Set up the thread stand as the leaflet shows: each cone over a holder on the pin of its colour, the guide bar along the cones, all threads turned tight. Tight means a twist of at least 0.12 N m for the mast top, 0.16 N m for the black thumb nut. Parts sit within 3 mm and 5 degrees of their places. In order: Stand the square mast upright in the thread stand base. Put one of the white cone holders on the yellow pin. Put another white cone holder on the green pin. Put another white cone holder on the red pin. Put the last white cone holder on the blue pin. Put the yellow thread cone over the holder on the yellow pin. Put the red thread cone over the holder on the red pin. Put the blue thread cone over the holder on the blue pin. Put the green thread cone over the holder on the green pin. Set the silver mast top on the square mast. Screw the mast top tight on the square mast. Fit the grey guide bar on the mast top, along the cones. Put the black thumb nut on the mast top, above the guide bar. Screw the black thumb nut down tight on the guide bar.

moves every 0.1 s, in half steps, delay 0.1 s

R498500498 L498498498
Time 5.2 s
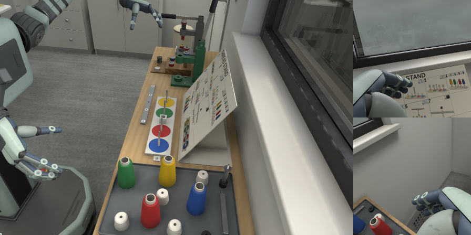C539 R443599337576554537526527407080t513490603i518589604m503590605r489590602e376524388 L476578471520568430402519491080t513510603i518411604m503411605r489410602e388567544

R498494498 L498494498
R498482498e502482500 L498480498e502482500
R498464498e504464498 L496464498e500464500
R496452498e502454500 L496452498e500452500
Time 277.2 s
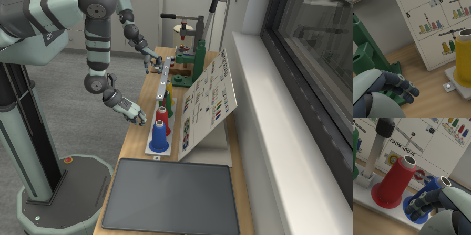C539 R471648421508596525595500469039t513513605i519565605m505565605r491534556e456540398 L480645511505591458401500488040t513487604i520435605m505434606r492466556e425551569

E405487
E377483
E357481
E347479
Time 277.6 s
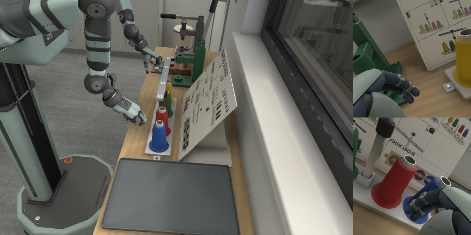C539 R471648421508596525595500469039t513513605i519565605m505565605r491534556e456540398 L480645511505591458401500488040t513487604i520435605m505434606r492466556e425551569

E348479
E359481
E381484
E411488
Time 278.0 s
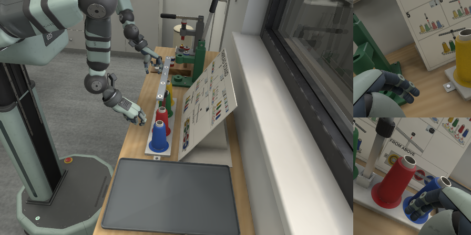C539 R471648421508596525595500469039t513513605i519565605m505565605r491534556e456540398 L480645511505591458401500488040t513487604i520435605m505434606r492466556e425551569

E445493
hold
hold
hold
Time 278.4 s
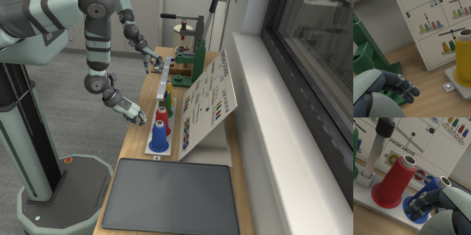C539 R471648421508596525595500469039t513513605i519565605m505565605r491534556e456540398 L480645511505591458401500488040t513487604i520435605m505434606r492466556e425551569

hold
hold
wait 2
B497504500
B491512500
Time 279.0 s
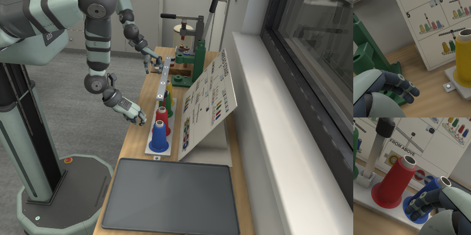C539 R471648421508596525595500469039t513513605i519565605m505565605r491534556e456540398 L480645511505591458401500488040t513487604i520435605m505434606r492466556e425551569

B484522500
R492496506498500500500 B478531500
B473539500
B468545500
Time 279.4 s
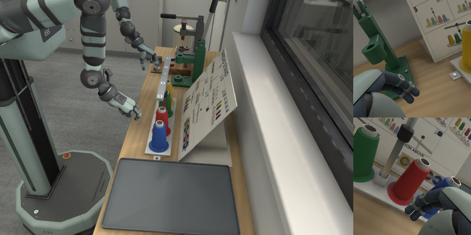C539 R464648432508596525595500469039t513513605i519565605m505565605r491534556e450539407 L473645521505591458401500488040t513487604i520435605m505434606r492466556e419551577

B465549500
B463553499
B462554499
B462553500
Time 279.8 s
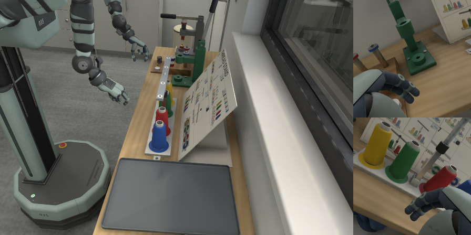C539 R449648454508597525595500469039t513513605i519565605m505565605r491534556e437539429 L459645544505591458401500488040t513487604i520435605m505434606r492466556e406551599

B464551500
B467547500
R500500496 B471542500
B475535500
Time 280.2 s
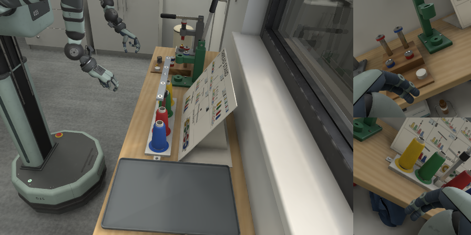C539 R435648477508597525595500469039t513513605i519565605m505565605r491534556e422539451 L445645567505590458401500488040t513487604i520435605m505434606r492466556e392551622

B481527500
B487518500
B494509500
hold
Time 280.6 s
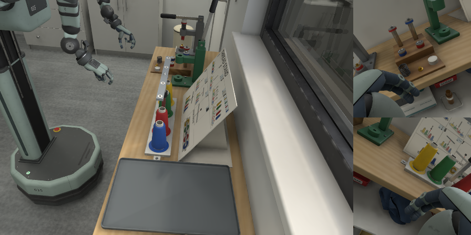C539 R428648488508597525595500469039t513513605i519565605m505565605r491534556e414540464 L438645578505590458401500488040t513487604i520435605m505434606r492466556e384551635

hold
hold
hold
hold
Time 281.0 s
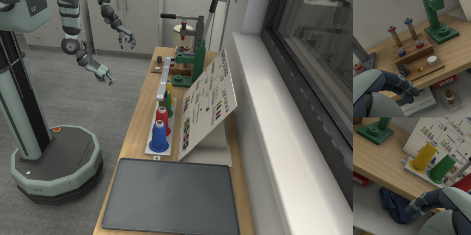C539 R429648487508597525595500469039t513513605i519565605m505565605r491534556e414539464 L439645577505591458401500488040t513487604i520435605m505434606r492466556e384551635

hold
hold
hold
R498500498
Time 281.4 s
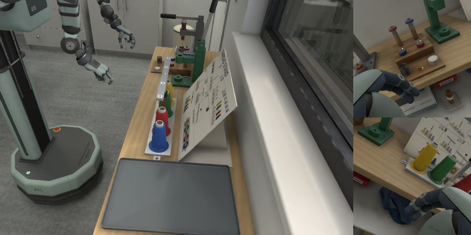C539 R429648488508597525595500469039t513513605i519565605m505565605r491534556e414539465 L438645578505591458401500488040t513487604i520435605m505434606r492466556e383551635

R498504500 L498502500
R496510500e500510500 L496510500e502510500
R498516500e498518498 L498516500e500520500
R498522498e498522498 L498522498e500524500
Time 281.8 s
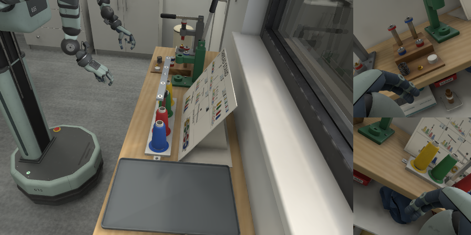C539 R428650488508597525595500469039t513513605i519565605m505565605r491534556e414541465 L438647578505591458401500488040t513487604i520435605m505434606r492466556e383552635

R498528498e500528498 L498526498e502528498
R498534498e500536498 L498534498e504536498
R498540498e500542498 L498540498e504542498
R498546500e502548500 L498546498e506546498
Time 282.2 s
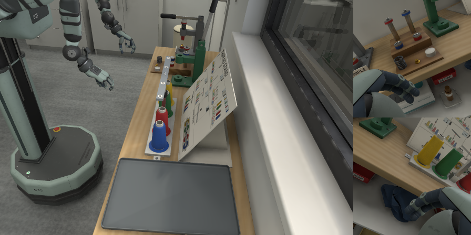C539 R429657488508597525595500469039t513513605i519565605m505565605r491534556e414547465 L438654578505591458401500488040t513487604i520435605m505434606r492466556e383558635

R498550500e504550500 L498548498e508546496
R498546498e502546500 L498544500e506544498
R498540498e500540498 L498540500e502540498
R498540498e500542498 L498540498e502542498
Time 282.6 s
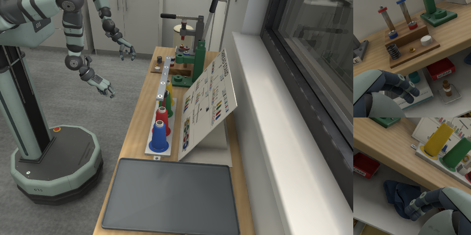C539 R429667488508597525595500469039t513513605i519565605m505565605r491534556e414557465 L438664578505591458401500488040t513487604i520435605m505434606r492466556e384568635

R498542498e500544498 L498542498e504544498
R498544498e500544500 L498542500e504544498
R498542500e500544500 L498542498e502542498
R498542500e500544498 L498540498e502544498
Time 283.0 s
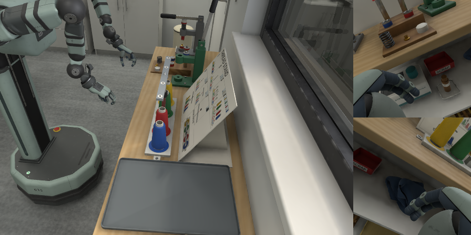C539 R429677488508597525595500469039t513513605i519565605m505565605r491534556e414567465 L438674578505591458401500488040t513487604i520435605m505434606r492466556e384578635

R496542498e500544498 L498542498e502544500
R498540498e500542498 L498540500e502542500
R498538498e500540500 L498538500e502540498
R498538500e500538500 L498536498e502538498
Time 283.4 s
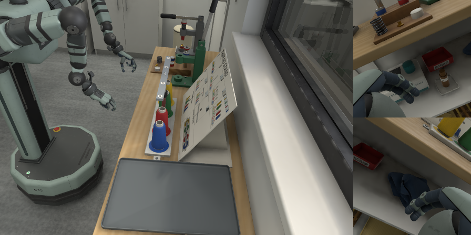C539 R429686488508597525595500469039t513513605i519565605m505565605r491534556e414576465 L438683578505591458401500488040t513487604i520435605m505434606r492466556e384587635

R498538500e500540500 L498536498e502540498
R498538500e500540498 L498538500e502540498
R498542498e500542498 L498540500e504542498
R498542498e500542498 L498542498e504542498
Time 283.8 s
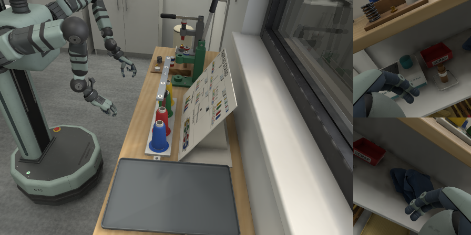C539 R429694488508597525595500469039t513513605i519565605m505565605r491534556e414585465 L438692578505591458401500488040t513487604i520435605m505434606r492466556e384596635

R498540500e500540500 L498538498e502542500
R498538500e500540500 L498538500e502540500
R498538500e500540498 L500536500e502538498
R498538498e500540498 L498538498e502540498
